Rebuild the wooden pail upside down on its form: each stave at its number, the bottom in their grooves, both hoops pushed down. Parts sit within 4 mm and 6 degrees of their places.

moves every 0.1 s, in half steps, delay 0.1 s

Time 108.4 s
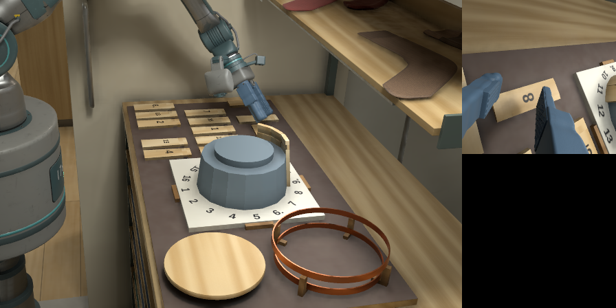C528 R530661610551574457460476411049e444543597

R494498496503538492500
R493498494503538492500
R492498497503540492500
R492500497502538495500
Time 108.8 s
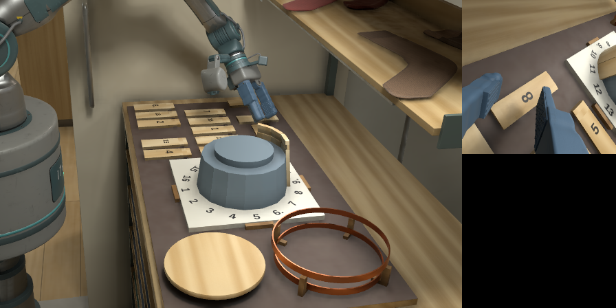C528 R529661610542573446437480425049e446549600

R491500499504538494500
R490500498505538496500
R490502498505540496500
R490502498505540496500
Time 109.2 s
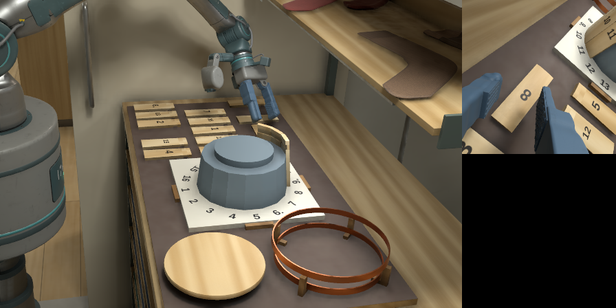C528 R527661610528573438418485445049e448556602

R491504499505538496500
R489502500506538498500
R491502499504534498500
R494502500504526498500
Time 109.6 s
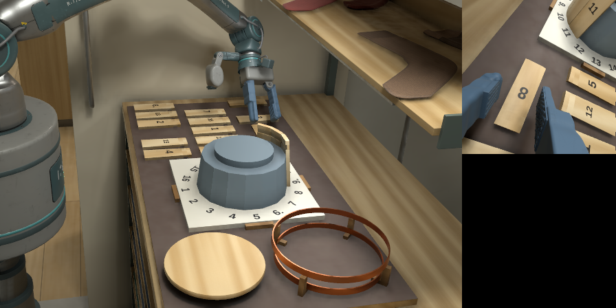C528 R525662610512575435406488469049e452564602

R496502500502514499500
hold
hold
R497496497
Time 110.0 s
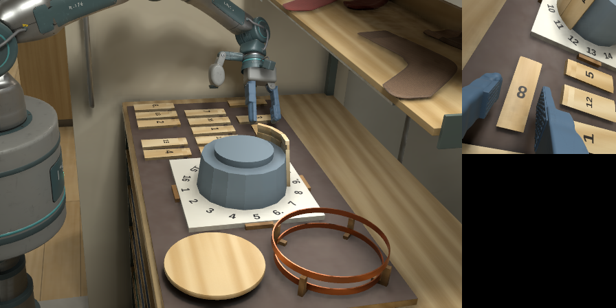C528 R525663610506576435403489477049e453568602

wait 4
R498498496
R500498496
hold
R498496496
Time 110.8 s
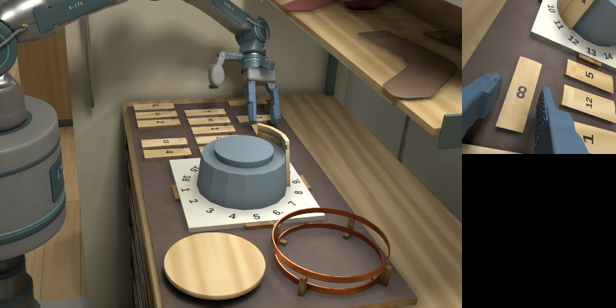C528 R525663610507576435403489477049e453568602

hold
hold
R497510499503502501500
R497522499503502503500
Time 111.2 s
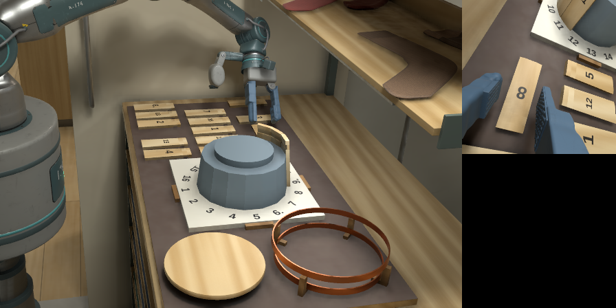C528 R525663610507576435403489477049e453568602

R497530499
R499524498
R500516500
R502508499
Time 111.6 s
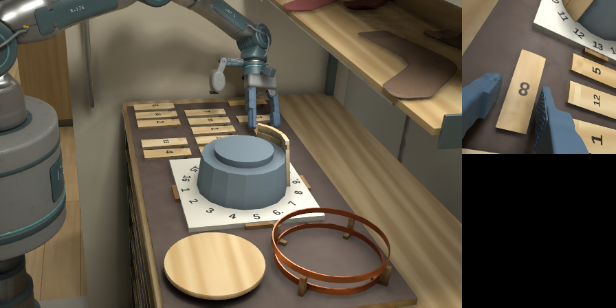C528 R525668610505577436403488478049e455572602

hold
R499504498501500502500
R499504498501500502480
hold
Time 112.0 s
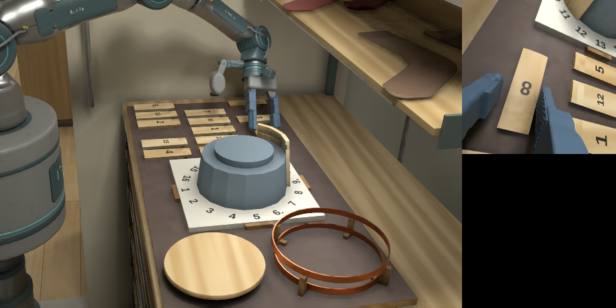C528 R525669611505577436403488478047e455573603

hold
hold
hold
hold
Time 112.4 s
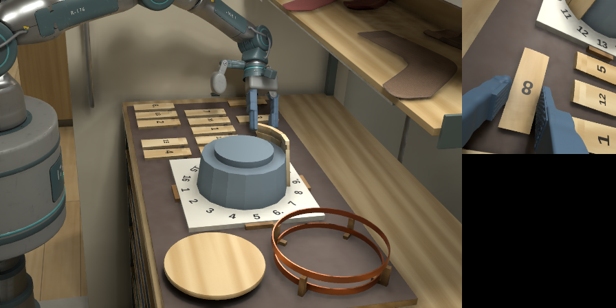C528 R526669611505577436403488478037e455574602

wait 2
R493492494
R491480493501500502500
R479464487509502496500
R463452479520506490500
R441440464525506487500
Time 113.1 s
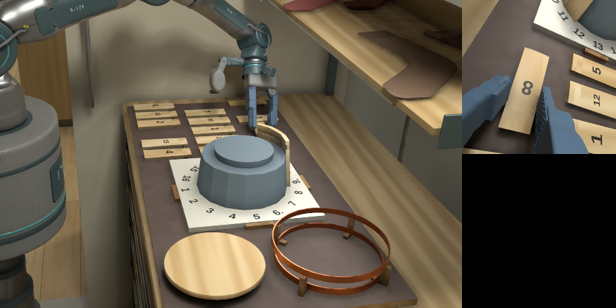C528 R524667610505578438403489478037e454568601

R425436451526506489500
R421436442524504490500
R425438434523502493500
R429440428522502495500
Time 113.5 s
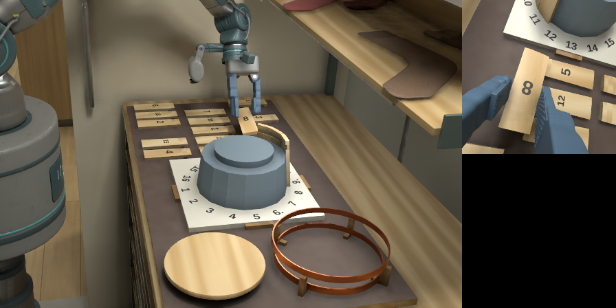C528 R511655602511587452402502480037e444537591

R431444423521500498500
R436448419521500498500
R440450414521500498500
R447452410521498498500
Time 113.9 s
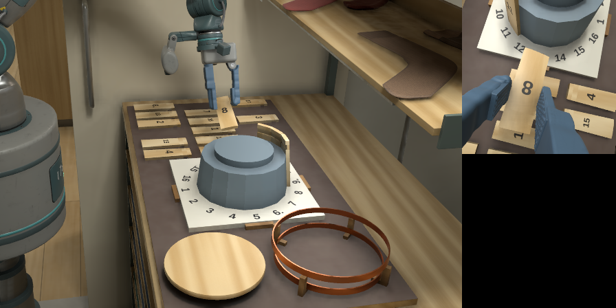C528 R498644587515593466402509480037e430516576

R452456405519498499500
R458460400522496500500
R466464397522496501500
R475470398522496501500
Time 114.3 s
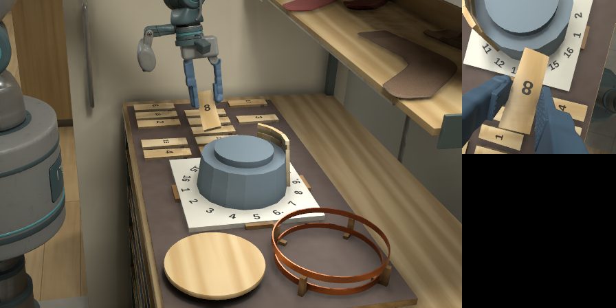C528 R488635568517597480403513480037e416503559

R484476400520496502500
R493484405520494502500
R501490409521494504500
R511498408524492505500
